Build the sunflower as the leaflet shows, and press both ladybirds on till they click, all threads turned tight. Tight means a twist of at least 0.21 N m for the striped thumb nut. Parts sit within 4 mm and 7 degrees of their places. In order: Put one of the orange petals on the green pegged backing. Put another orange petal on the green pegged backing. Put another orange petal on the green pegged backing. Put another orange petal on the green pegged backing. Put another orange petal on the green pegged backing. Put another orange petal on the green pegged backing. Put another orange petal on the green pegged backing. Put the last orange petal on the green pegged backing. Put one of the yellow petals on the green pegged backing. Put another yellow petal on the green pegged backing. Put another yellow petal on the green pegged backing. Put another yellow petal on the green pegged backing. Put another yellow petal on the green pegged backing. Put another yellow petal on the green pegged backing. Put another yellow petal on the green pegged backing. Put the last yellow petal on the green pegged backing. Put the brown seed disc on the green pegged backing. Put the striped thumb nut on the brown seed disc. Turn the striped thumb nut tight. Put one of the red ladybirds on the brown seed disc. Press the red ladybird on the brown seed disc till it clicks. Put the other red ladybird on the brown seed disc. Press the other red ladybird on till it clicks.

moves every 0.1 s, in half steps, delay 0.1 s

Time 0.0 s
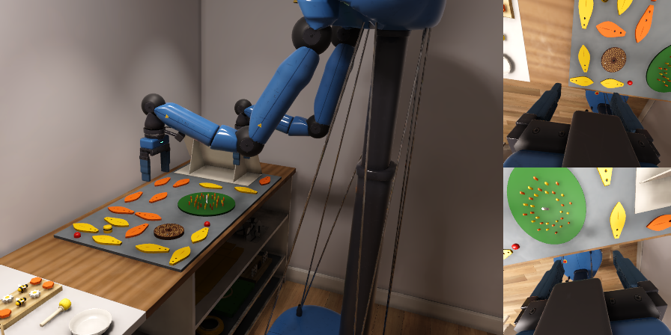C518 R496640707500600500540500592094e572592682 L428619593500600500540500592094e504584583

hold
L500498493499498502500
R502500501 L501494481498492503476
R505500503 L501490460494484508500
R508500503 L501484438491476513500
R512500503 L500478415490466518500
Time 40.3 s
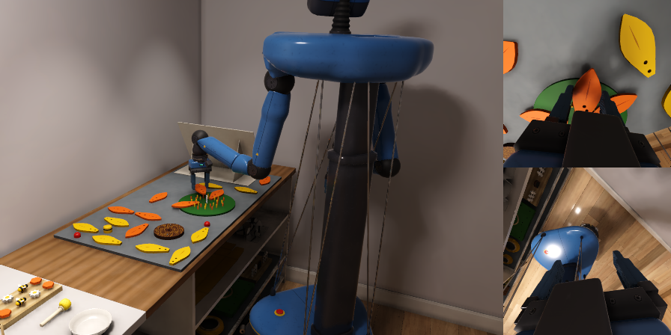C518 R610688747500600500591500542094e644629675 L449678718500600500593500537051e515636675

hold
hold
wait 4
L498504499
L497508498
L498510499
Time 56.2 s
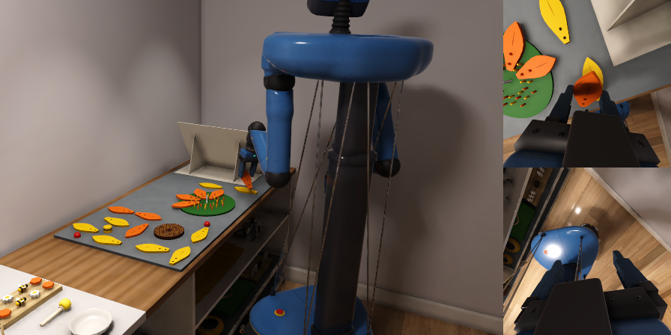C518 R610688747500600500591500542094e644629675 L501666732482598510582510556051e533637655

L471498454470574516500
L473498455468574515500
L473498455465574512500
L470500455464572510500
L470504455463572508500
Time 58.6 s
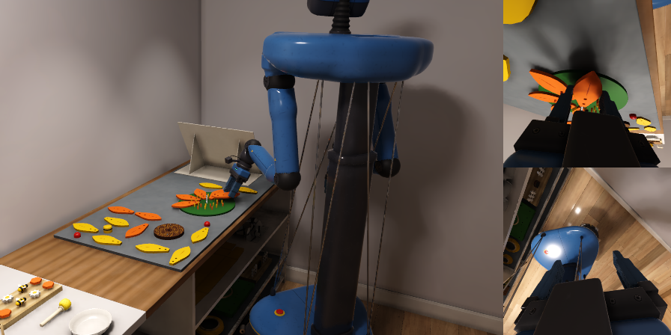C518 R610688747500600500591500542094e644629675 L482678703457588482539501408051e541634641

L500516500
L500516500
L500512500
L500508500
hold
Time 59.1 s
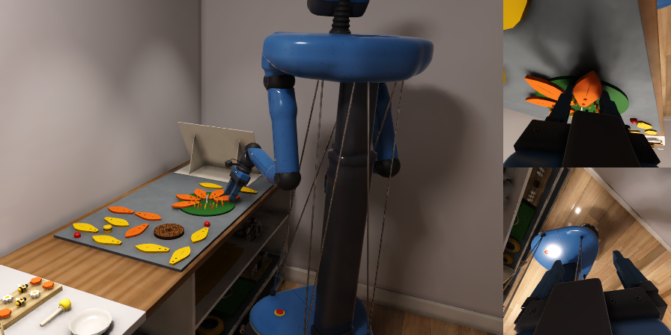C518 R610688747500600500591500542094e644629675 L483682703457588482539501408051e541634640

hold
hold
L500500500498500499510
hold
hold
hold
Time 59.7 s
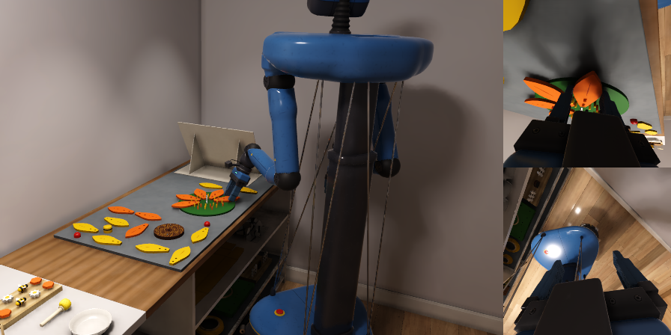C518 R610688747500600500591500542094e644629675 L483683703457588482539500408051e541634641

hold
hold
L500490500
L500476500
L491470496504494501500
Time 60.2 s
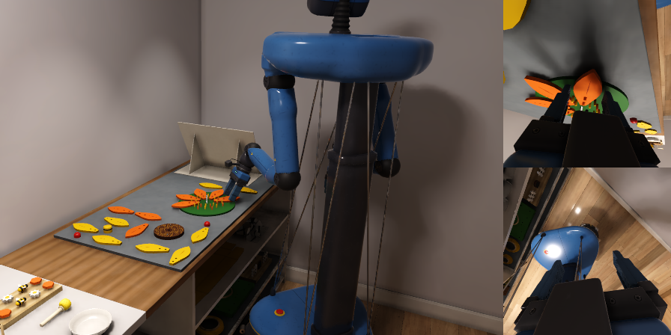C518 R610688747500600500591500542094e644629675 L483681703457588482539500408061e541634641

L471472490509486501500
L446476480514474500509
L424478473520460499500
L410482465526450498500
L402488460528442498500
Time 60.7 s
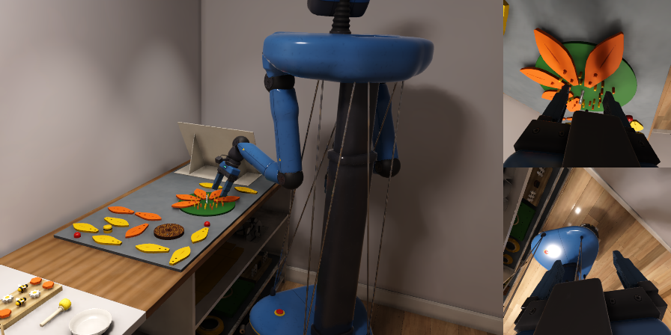C518 R610688747500600500591500542094e644629675 L469674698462591484560511421070e544635647

L399494456528436498500
L401498454527436496500
L405500452525434495500
L408502450525432495500
L413502450523430494500
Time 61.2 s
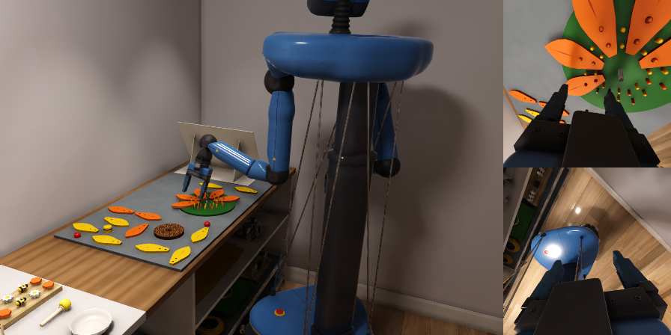C518 R610688747500600500591500542094e644629675 L445673686473596488592522468070e532638664

L417500448522428493500
L422500447519426494500
L429502444517426492500
L435502443516426491500
L438504441514426490500
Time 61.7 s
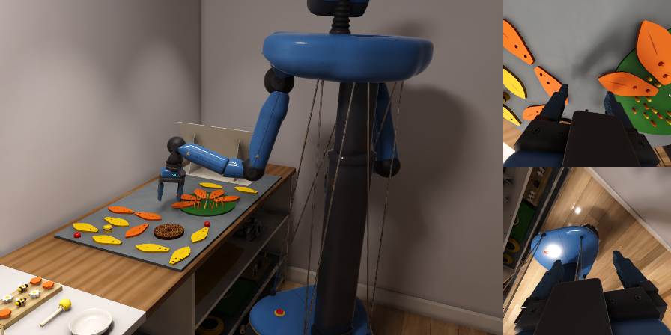C518 R610688747500600500591500542094e644629675 L421674670487599495588514545070e508635667

L448508445512428489500
L457514449510434490500
L467520456506446492500
L479522467503458492500
L487518479502472497500
